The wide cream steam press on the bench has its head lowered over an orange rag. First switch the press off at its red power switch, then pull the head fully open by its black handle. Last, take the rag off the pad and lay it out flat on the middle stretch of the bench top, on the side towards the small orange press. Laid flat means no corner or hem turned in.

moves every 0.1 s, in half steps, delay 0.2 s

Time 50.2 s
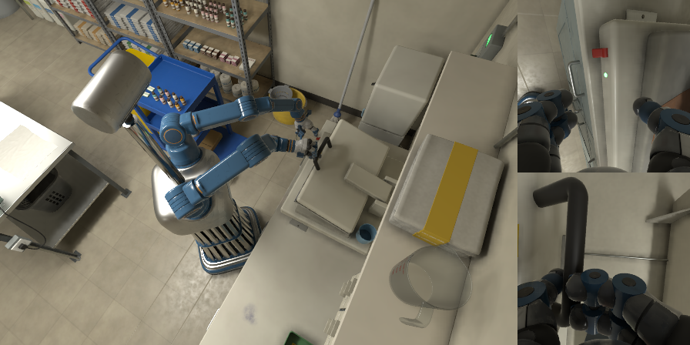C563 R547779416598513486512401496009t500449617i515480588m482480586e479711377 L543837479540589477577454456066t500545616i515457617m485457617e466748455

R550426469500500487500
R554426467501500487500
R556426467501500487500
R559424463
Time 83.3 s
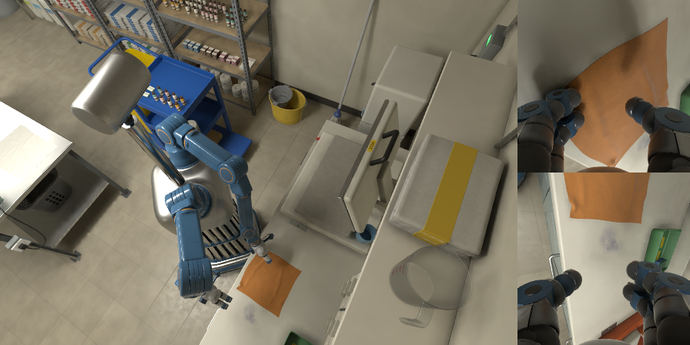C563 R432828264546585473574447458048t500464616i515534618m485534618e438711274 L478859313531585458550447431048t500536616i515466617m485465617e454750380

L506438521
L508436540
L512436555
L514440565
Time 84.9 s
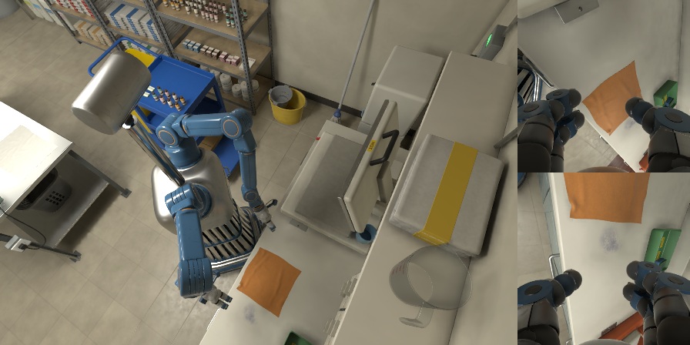C563 R432828264546585473574447458048t500464616i515534618m485534618e438711274 L485824344532585457550447431048t500536616i515466617m485465617e462715411

hold
hold
hold
hold
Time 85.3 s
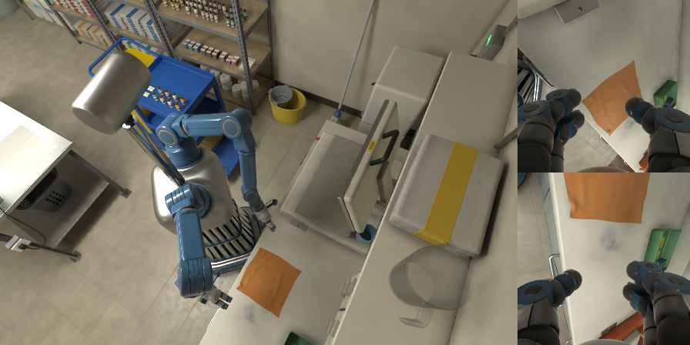C563 R432828264546585473574447458048t500464616i515534618m485534618e438711274 L485824344532585457550447431048t500536616i515466617m485465617e462715411

hold
hold
hold
hold
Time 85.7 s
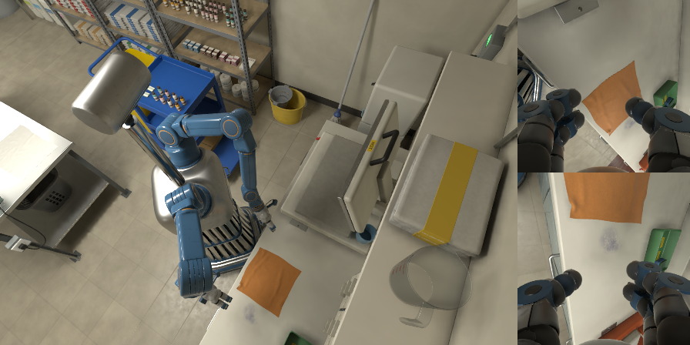C563 R432828264546585473574447458048t500464616i515534618m485534618e438711274 L485824344532585457550447431048t500536616i515466617m485465617e462715411

done
